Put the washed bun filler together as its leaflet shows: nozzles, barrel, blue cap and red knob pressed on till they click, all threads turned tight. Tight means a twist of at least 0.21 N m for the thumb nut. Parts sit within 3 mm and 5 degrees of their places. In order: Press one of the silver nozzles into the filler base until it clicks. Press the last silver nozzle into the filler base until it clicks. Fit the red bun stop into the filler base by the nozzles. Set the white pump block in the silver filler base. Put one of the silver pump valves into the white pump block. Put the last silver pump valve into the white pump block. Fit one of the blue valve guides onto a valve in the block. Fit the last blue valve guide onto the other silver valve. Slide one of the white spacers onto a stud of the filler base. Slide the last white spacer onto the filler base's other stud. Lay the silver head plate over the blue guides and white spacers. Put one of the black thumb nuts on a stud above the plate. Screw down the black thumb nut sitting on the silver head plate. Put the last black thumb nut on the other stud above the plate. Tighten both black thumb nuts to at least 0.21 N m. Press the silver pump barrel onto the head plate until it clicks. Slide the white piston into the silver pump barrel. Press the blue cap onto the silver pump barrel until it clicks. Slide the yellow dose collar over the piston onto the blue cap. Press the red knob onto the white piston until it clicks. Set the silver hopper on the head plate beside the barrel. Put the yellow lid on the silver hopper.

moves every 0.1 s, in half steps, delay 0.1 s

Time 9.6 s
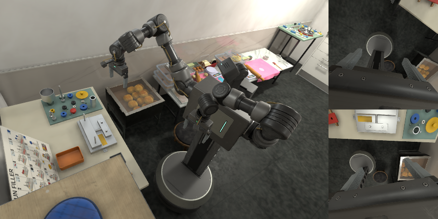C545 R466690481500600500425500566110e513616525 L574693401500600500425500566110e624611361

hold
R500494500 L500494500
R500480500e500482500 L500480500e500482500
R502462499e500464500 L500462500e500464500
R502450499e502452499 L502450499e503452501
R503448501e503452498 L503448501e504452502
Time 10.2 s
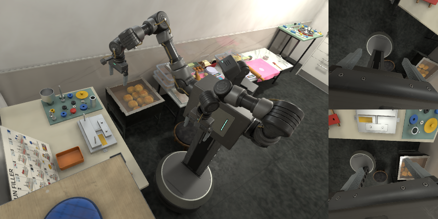C545 R466682481500600500425500566110e513610524 L574685401500600500425500566110e625605361

R500452500e502454499 L502452499e501454502
R500462500e497458502 L500464500e496458498
Re493474504 Le492474495
L500496500
hold
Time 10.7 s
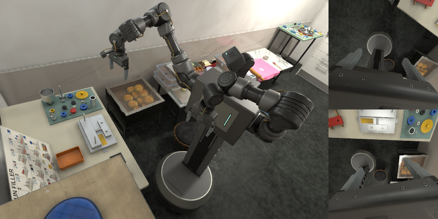C545 R466676481500600500425500566110e513602525 L574679401500600500425500566110e624597361

L500498500
hold
hold
R500498500 B500500496
B500500487
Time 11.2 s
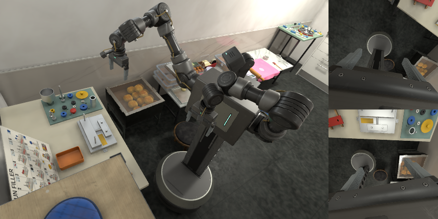C545 R466676482500600500426500567110e513602525 L574679402500600500426500567110e624597361

B500500476
B500500466
R500500504 B500500457
L499500503 B500500449
R502500503 B500500440
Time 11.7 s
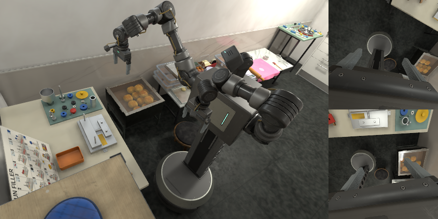C545 R470676502500600500434500576110e522602539 L567679409500600500434500575110e611597362

B500500433
B500500427
B500500423
L501498502 B500500419
R501498502 B500500416
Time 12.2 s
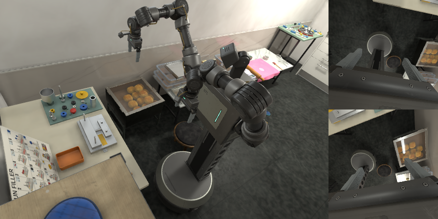C545 R489676546500600500459500591110e547602564 L554679428500600500459500591110e586597370

B500500414
B500500414
B500500416
R502500499 B500500419
B500500423
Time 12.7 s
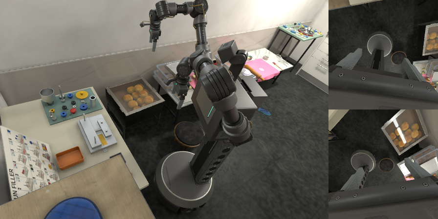C545 R521676583500600500488500599110e581602583 L548679452500600500488500599110e561597386

B500500427
B500500433
B500500440
R499498498 B500500450
R498498497 B500500459
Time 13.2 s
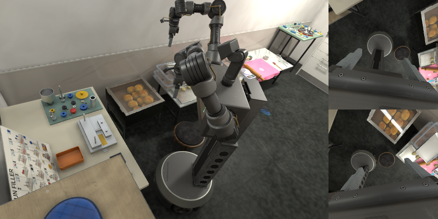C545 R550676603500600500510500600110e611602590 L548679469500600500510500600110e546597403

L498500497 B500500468
R498500497 B500500477
B500500487
R496500498 L501500497 B502500494
B509500492
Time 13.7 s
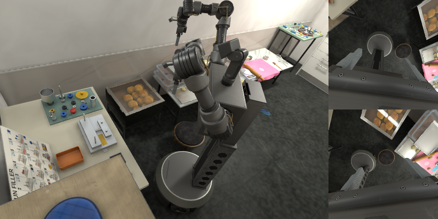C545 R558676607500600500516500599110e620602591 L549679473500600500515500599110e542597409

B519500483
B530499472
R494504506 L491502505 B540499463
R497504506 B549498456
B556498449
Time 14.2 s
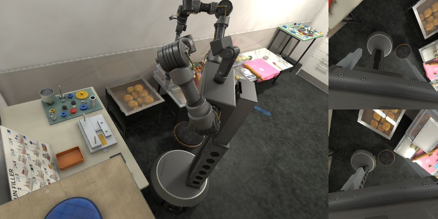C545 R558676619500600500528500596110e617602594 L532679487500600500528500596110e521597422

B562497443
R500500500 B567496439
B571496434
B572496435
B571496436
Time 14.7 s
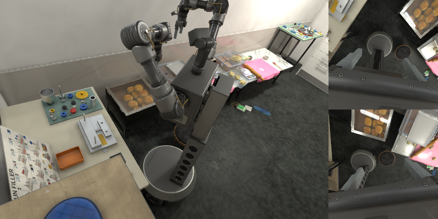C545 R561676639500600500549500587110e614602602 L506679517500600500548500588110e482597455

R503500501 L503500501 B570496435
B566496439
B561496444
B555497450
B547498458
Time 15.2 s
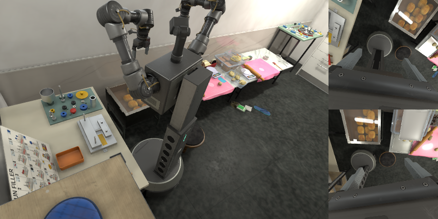C545 R568676657500600500565500576110e613602610 L489679549500600500565500576110e452597495

R501498497 B539498466
B529499474
B518499484
R501498495 L503498494 B508499494
B502499502
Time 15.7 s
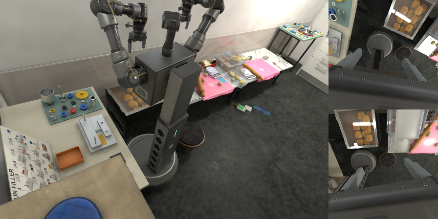C545 R571676663500600500570500571110e612602614 L485679560500600500570500571110e442597512

B499499511
B499499518
B500499526
R496500500 L496500500 B500499535
R496500500 B500499544
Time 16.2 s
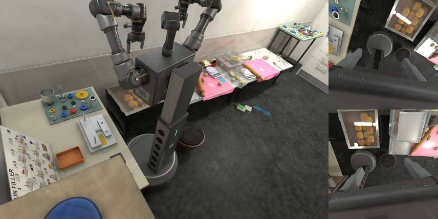C545 R559676665500600500565500576110e603602618 L481679555500600500565500576110e442597504

B500499550
B500499556
R497498499 L499500498 B500499563
B500499568
B500499572
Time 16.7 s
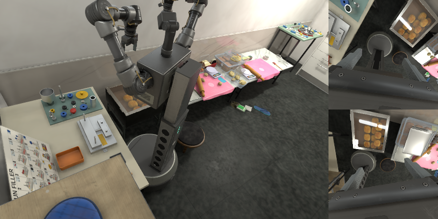C545 R525676665500600500548500588110e578601629 L472679541500600500548500588110e444597483

B500499578
B501499582
B501499584
B500499586
R499500498 B500499588
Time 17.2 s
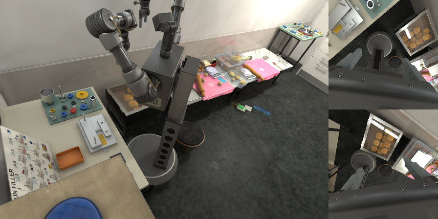C545 R474676651500600500517500599110e540601634 L463679517500600500517500599110e454597456

B501499587
B501499587
B501499587
B501499587
B501499583
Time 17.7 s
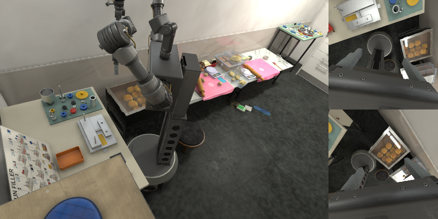C545 R432676623500600500486500599110e499601627 L463679492500600500486500599110e473597431

B501499579
B501499576
B501499572
R501500502 B501499566
B501499559
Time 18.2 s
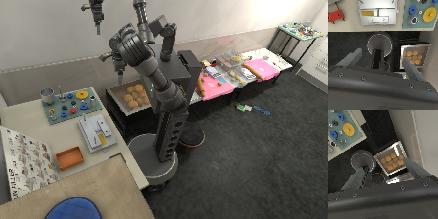C545 R407676594500600500463500593110e468601611 L468679474500600500463500593110e495597416

B501499553
B501499546
R502500503 B501498539
B501498532
B501498524
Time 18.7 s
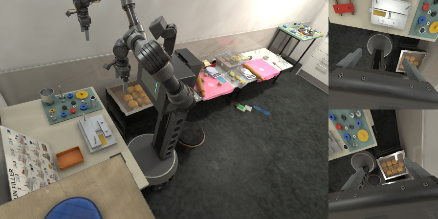C545 R394676570500600500448500585110e452602599 L474679462500600500448500585110e509597409

B501498516
R502500503 L499500503
hold
hold
R500500500
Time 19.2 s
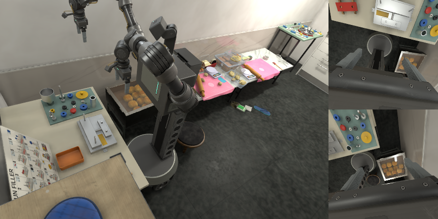C545 R393676568500600500446500584110e450602596 L474679461500600500446500584110e512597409

hold
hold
hold
hold
B500500500
hold
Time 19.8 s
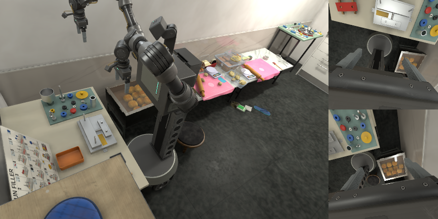C545 R393676568500600500446500584110e450602596 L474679461500600500446500584110e512597409

R499502503498500501500
R498504508494500501500
R495508515489502502500
R491512519487502501500
R488518523485502502500
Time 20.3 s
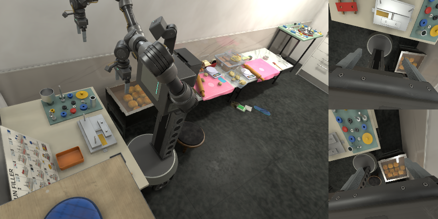C545 R392677570499600493447505585110e450605601 L474679461500600500446500584110e512597409

R486524524480502502500
R486530527476502503500
R485536525474500504500
R481544523473500505500
R478552518470500504500
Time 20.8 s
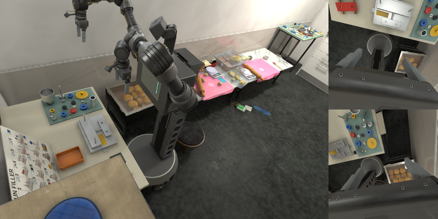C545 R388686576497596473447521582110e450619616 L474679461500600500446500584110e512597408

R476560510468498505500
R473568497468496505500
R469574483465494504500
R468580470465492504500
R464584451465490504500e466620520
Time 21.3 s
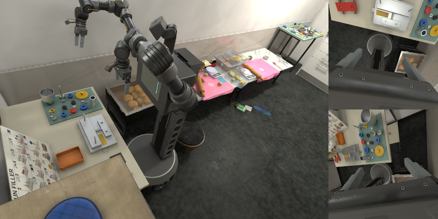C545 R380703575495584445443543570110e446644627 L474679461500600500446500584110e512597408

R462584432465490504500e454630504
R461578411469490502500e443626487
R464572391469490499500e437616468
R466564371474490495500e429608447
R468552356477488493500e422592427
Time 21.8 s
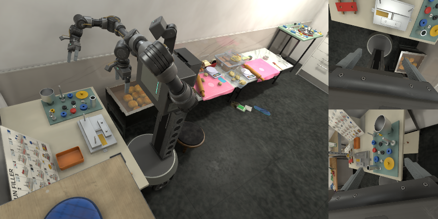C545 R370725548503563423438562548110e432676622 L474679461500600500446500584110e512597409

R471534336483486494500e414574409
R481524326489482493500e414550393
R490512322494480494500e414530381
R501502321501476497500e417510368
R514500327507472500500e425494358
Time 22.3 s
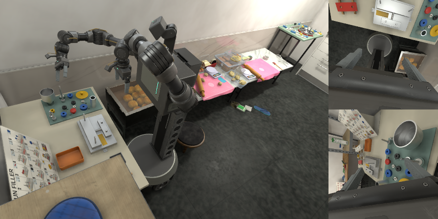C545 R368729503521558421434568532110e409688593 L474679461500600500446500584110e512597409

R522502341514468508500e439472357
R531508356518466515500e448460361
R532512377523464519500e460448358
R529514397528462523500e476442356
R523512417528464528500e488434365 Le500500500
